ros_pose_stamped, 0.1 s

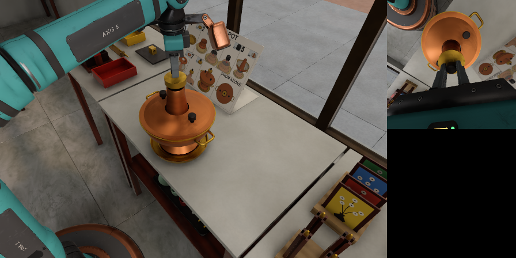R 613 4 1122, 0 0 -100, 64 77 0, 23. Camera 176 -476 1545, 51 47 -72, 68 -74 -1
pose: {position: {x: 0.6134, y: 0.0036, z: 1.1218}, orientation: {x: -0.341, y: -0.940, z: 0.001, w: 0.000}}
gripper: {position: 0.0225}

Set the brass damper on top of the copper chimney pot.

pose: {position: {x: 0.6132, y: 0.0036, z: 1.1189}, orientation: {x: -0.341, y: -0.940, z: 0.001, w: 0.000}}
gripper: {position: 0.0130}
